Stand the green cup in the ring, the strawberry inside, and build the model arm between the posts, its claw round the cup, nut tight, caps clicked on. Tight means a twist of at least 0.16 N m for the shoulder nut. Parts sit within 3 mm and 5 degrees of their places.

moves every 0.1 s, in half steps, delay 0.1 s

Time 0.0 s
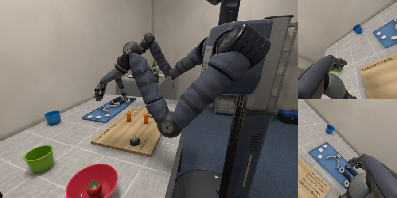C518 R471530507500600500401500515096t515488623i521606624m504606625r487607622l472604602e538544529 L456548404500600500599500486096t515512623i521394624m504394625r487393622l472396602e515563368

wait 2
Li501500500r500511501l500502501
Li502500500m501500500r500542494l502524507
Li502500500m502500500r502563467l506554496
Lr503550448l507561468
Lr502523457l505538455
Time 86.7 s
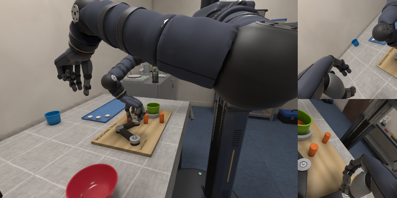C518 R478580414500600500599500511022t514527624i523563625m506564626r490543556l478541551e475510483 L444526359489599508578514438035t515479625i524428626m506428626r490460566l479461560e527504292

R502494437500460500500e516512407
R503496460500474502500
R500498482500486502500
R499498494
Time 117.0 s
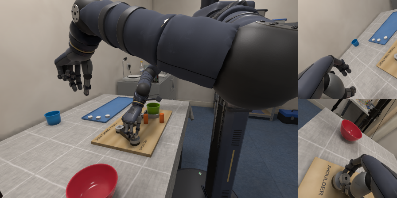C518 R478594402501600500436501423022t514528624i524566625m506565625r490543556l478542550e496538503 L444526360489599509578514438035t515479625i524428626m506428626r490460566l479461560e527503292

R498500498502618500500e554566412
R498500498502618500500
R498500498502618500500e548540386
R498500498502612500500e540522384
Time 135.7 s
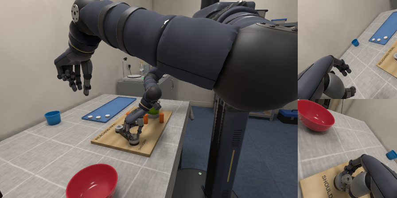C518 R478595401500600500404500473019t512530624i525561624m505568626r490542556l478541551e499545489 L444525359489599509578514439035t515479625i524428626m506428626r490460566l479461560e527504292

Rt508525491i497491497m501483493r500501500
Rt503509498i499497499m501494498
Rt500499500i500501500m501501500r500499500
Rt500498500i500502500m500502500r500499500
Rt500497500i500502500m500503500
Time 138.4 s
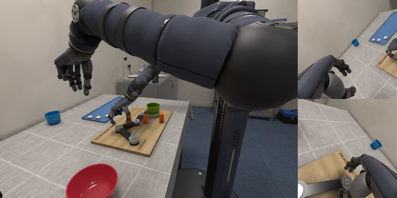C518 R456588425500600500400500494052t515513624i524580625m506581625r490540566l479539559e497538505 L444526359489599509578514438035t515479625i524428626m506428626r490460566l479461560e527504292

R429508579500520500500e502482535
R427508578500520502500e501484531
R428510576500520502500
R428510576500520500500
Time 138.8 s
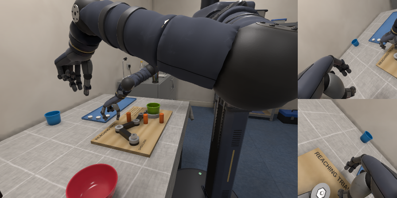C518 R440590442500600500400500509052t515513624i524580625m506581625r490540566l479539559e497534513 L444526359489599509578514438035t515479625i524428626m506428626r490460566l479461560e527504292

R430508577502520500500
R430508575502520500500
R428508576500520500500e490484506
R428508576500520502500e489482504
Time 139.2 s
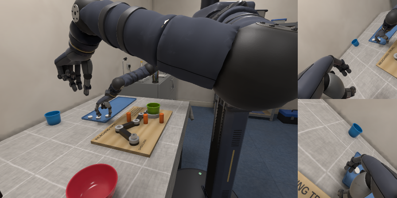C518 R424593458501600500403501524052t515513624i524580625m506581625r490540566l479539559e497532516 L444525359489599509578514439035t515479625i524428626m506428626r490460566l479461560e527504292

R431508573500518502500
R438508568500518500500
R453506553500514500500
R468502532502508502500
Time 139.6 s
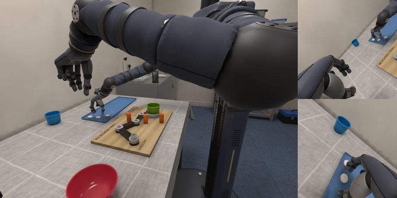C518 R410594474501600500407501537052t515513624i524580625m506581625r490540566l479539559e494529515 L444525359489599509578514438035t515479625i524428626m506428626r490460566l479461560e527504292

R484502515502504502500
hold
hold
hold
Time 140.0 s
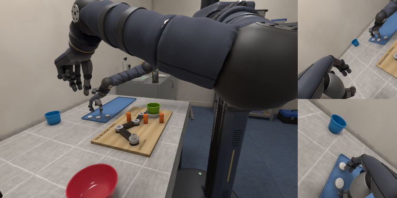C518 R407595476500600500408500539052t515513624i524580625m506581625r490540566l479539559e493528514 L444526359489599509578514438035t515479625i524428626m506428626r490460566l479461560e527504292

R502512502t500505500i500495500m500495500
R503526503
R505538503t500505500i500495500m500495500
R503544503t500504500i500495500m500495500
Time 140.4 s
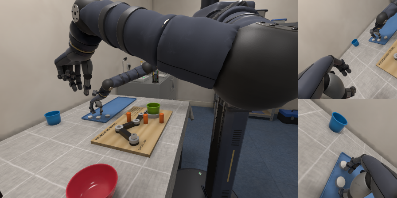C518 R407598477500600500408500539044t515517624i524576625m506577625r490540566l479539559e494529514 L444526359489599509578514438035t515479625i524428626m506428626r490460566l479461560e527504292

R502538500t500504500i500495500m500495500
R500524500t500504500i500495500m500495500
R500510502t500504500i500495500m500495500
Rt500504500i500495500m500495500
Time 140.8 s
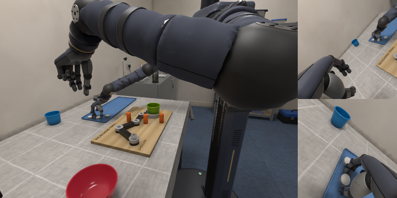C518 R408605477500600500408500539033t515522624i524570625m506571625r490540566l479539559e495532511 L444526359489599509578514438035t515479625i524428626m506428626r490460566l479461560e527504292

Rt500504500i500495500m500495500
Rt500505500i500495500m500494500
Rt499500500i500495500m500500499
Rt500505499i499498500m500498499
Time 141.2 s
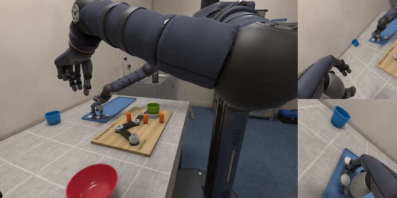C518 R408605477500600500408500539027t515524625i524565626m506566626r490540566l479539559e495532511 L444525359489599509578514438035t515479625i524428626m506428626r490460566l479461560e527504292

Rt501512497i499496499m500495498r500500498l500500498
Rt502518496i499495498m500492498r500500497
Rt501513497i499495498m500494498l501500497
Rt501514497i499494498m500492498r500500497
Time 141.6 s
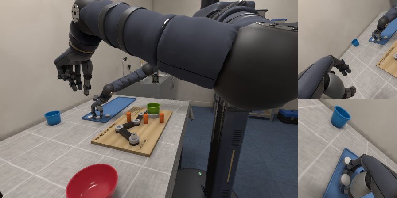C518 R408605477500600500408500539025t515526624i524565626m506566626r490540564l479539558e495532511 L444525359489599509578514438035t515479625i524428626m506428626r490460566l479461560e527504292

R500498500i499493498r500500497l501501498
R500484500r500500497l500500498
R503466497e497484516
R521450480t501515496r500500497l500500498e499482522
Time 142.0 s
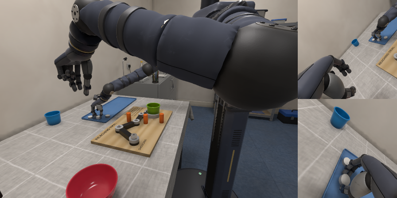C518 R408603477500600500408500539025t515526625i524564625m507566626r490540560l479540555e495532511 L444526359489599509578514438035t515479625i524428626m506428626r490460566l479461560e527504292

R540446460m499492496l500501498
R556454441t501516496i498493498m499491496r500501497l500501498
R567466431t501517495i498492498m499490496l500501498
R572472426t501518495i498491498
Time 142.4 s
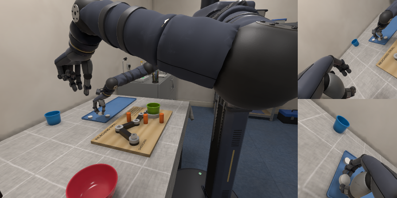C518 R417593468499600500408499539024t515526624i524564625m506566625r490541557l479541552e496530515 L444525359489599509578514438035t515479625i524428626m506428626r490460566l479461560e527504292

R572474426r499501499l500501499e499510485
R572474426i499491497e494510480
R569472427
R570472425r500502499
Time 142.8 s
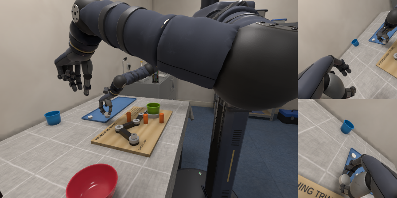C518 R432587452499600500408499539024t515526624i524564626m505566626r490542556l478542551e496532513 L444526359489599509578514438035t515479625i524428626m506428626r490460566l479461560e527504292

R570472425
R569474427
R566476433e492512453
R550480450
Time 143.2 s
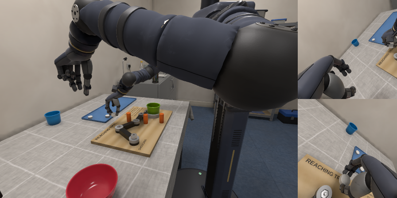C518 R448581436499600500408500539024t515526624i524564625m505566626r490543556l478542551e495537505 L444525359489599509578514438035t515479625i524428626m506428626r490460566l479461560e527504292

R530486468
R516496485
R505498495
hold
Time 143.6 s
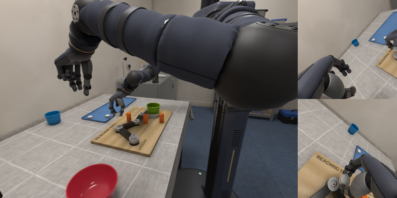C518 R453579430500600500408500539024t515526624i524564625m505566626r490543556l478542551e494538499 L444526359489599509578514438035t515479625i524428626m506428626r490460566l479461560e527504292

hold
R498520500
R498542498
R498556498
R498560498
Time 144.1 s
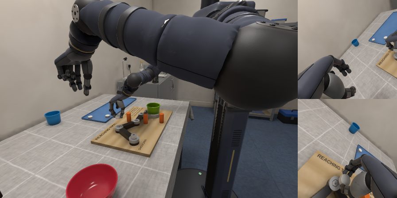C518 R453583430500600500408500539024t515526624i524564625m505566626r490543556l478542551e496539498 L444526359489599509578514438035t515479625i524428626m506428626r490460566l479461560e527504292

R500550500e509510498
R502534500
R500522502
R500518500
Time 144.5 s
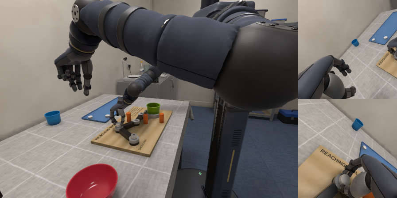C518 R453593429500600500408500539024t515526624i524564625m505566626r490543556l478542551e498542498 L444526359489599509578514439035t515479625i524428626m506428626r490460566l479461560e527504292

R500510500
hold
hold
R502504502t500518495
R503502505
